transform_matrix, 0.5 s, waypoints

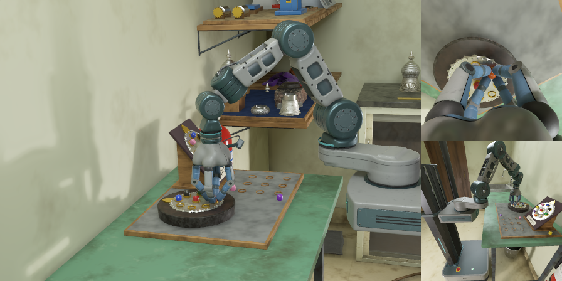R 540 144 73, 0 0 -100, -10 100 0, 12, tips 0 -15 157, 15 0 157, 0 16 158, -16 0 157. Base. Camera 12 1668 688, 32 -91 -27, -95 -32 -5
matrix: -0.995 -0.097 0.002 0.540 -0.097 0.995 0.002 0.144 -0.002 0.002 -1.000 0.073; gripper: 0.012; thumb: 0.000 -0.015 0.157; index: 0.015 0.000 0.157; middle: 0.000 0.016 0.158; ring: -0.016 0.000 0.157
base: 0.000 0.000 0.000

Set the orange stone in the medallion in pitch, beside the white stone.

matrix: -0.995 -0.096 -0.004 0.540 -0.096 0.995 -0.001 0.145 0.004 -0.001 -1.000 0.061; gripper: 0.000; thumb: 0.000 0.004 0.146; index: -0.011 0.000 0.140; middle: 0.000 -0.014 0.139; ring: 0.013 0.000 0.140
